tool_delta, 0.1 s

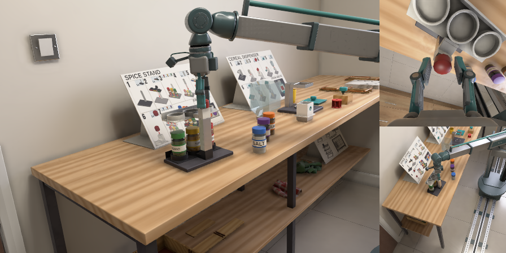R 27 196 964, 0 100 0, 28 0 96, 42. Base. Camera 391, -2 27 96, 100 7 0

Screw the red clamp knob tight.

R500500500500501487484 B500500500
